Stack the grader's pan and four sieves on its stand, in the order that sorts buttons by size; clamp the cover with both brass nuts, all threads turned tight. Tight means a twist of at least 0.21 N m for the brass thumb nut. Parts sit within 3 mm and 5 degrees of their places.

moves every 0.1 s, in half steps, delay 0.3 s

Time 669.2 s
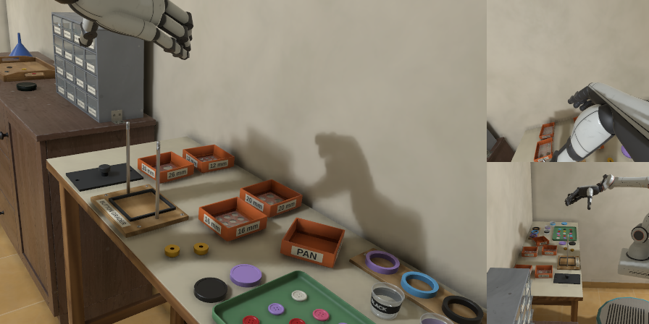C522 R452531466489563577596486525136t521485675i530648677m506649678r482650673l460647646e327497394

hold
B502497500
B507489500
R503500498 B513479500
B519469500
B525461500
B529453500
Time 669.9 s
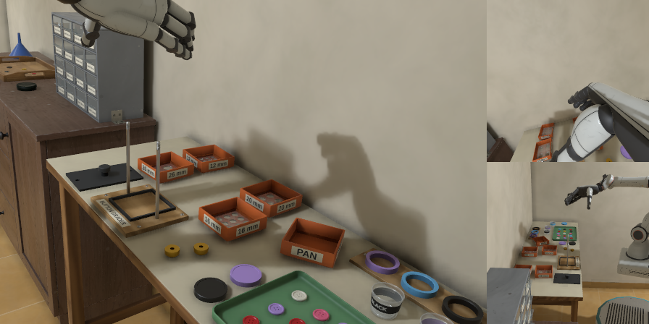C522 R454530465489563577596486525136t521484675i530648677m506649678r482650673l460647646e329497393

B531450500
B533447501
B534446501
B532449500
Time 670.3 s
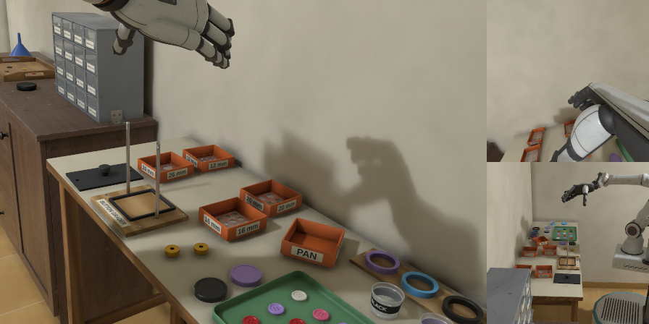C522 R473531451489563577596486525136t521484675i530648677m506649678r482650673l460647646e345497382

B531451500
B527457500
B522465500
B517473500
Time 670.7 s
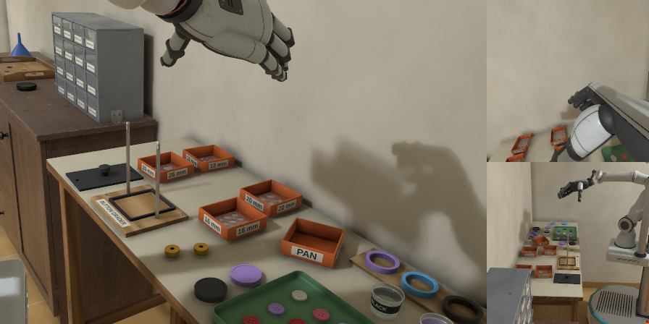C522 R496531436489563577596486525136t521484675i530648677m506649678r482650673l460647646e368497366

B510484500
B504493500
hold
hold
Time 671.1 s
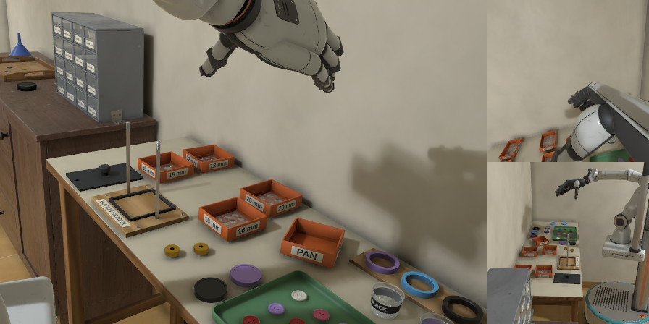C522 R510531426488563577596486526136t521484675i530648677m506649678r482650673l460647646e384497355

hold
hold
hold
Rr500498500
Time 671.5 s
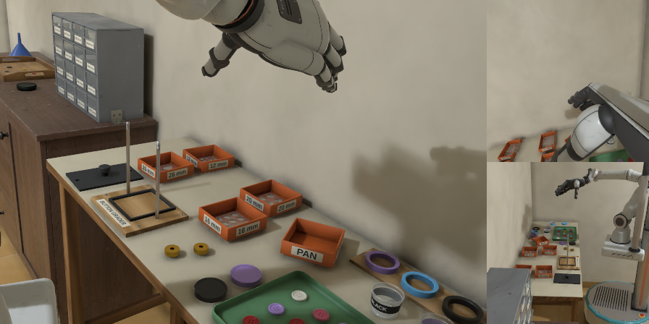C522 R510531426489563577596486526136t521484675i530648677m506649678r482650673l460647646e385497354

Ri502500500m501500500r500472500l501489505
Ri503500500m502500500r501427480l505450508
Ri503500500m503500500r503414438l510415480
Rr503444427l509425439
Rr503482451l507464438
Rl501496461
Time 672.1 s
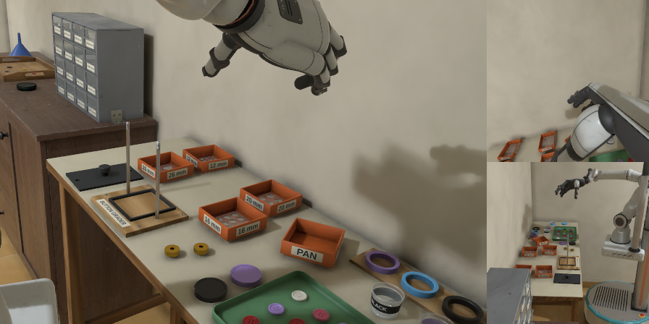C522 R510531426489563577596486526136t521485675i532648677m507649678r482613671l462628653e385497354

Rr500500497l500501491
Rt500502501i500494501m500497500r500501494l500501494
R506502505493502498500t500508501i500489501m500492500
R514506512485506497500t500513501i500486500m500488500
